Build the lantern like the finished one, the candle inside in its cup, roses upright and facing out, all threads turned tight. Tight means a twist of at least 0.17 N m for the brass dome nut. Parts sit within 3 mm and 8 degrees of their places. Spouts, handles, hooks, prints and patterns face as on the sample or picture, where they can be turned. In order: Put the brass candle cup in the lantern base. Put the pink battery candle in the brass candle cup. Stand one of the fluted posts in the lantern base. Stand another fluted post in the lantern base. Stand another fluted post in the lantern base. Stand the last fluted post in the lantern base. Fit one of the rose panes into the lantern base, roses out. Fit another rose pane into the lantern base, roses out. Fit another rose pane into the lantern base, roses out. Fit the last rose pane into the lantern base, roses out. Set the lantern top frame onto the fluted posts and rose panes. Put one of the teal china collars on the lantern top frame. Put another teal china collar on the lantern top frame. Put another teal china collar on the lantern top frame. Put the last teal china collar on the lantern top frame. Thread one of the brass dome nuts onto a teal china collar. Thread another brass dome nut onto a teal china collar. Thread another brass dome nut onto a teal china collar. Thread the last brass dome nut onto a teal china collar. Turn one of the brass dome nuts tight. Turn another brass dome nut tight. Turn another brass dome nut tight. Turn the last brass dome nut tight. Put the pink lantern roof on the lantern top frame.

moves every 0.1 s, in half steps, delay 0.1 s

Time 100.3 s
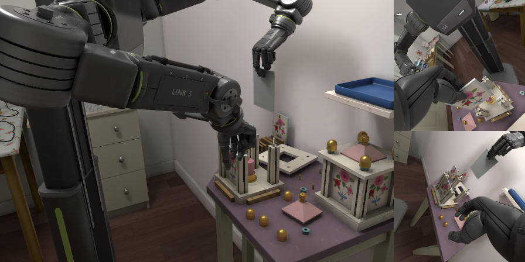C522 R512583414500600500548500588033t513516605i520562605m505562605r492534556l483533550e452513345 L540554482500600501587500548000t512467605i521455606m505454606r492465550l482467546e516492546

L496578495e516538472
L497562501
L496540502
L498522503
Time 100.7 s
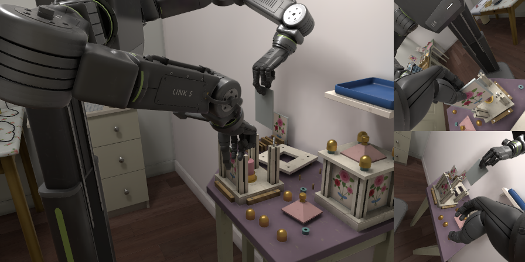C522 R512583414500600500548500588033t513516605i520562605m505562605r492534556l483533550e452513345 L540565480500600500591500541000t512467605i521455606m505454606r492465550l482467546e519496541

hold
hold
hold
hold
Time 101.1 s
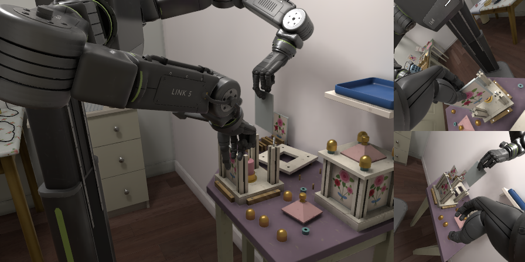C522 R512583414500600500548500588033t513516605i520562605m505562605r492534556l483533550e452513345 L540568480500600500591500541000t512467605i521455606m505454606r492465550l482467546e519498541

L496498502
L496498502
L496502502499496502500t502491498
L499510502497494501500
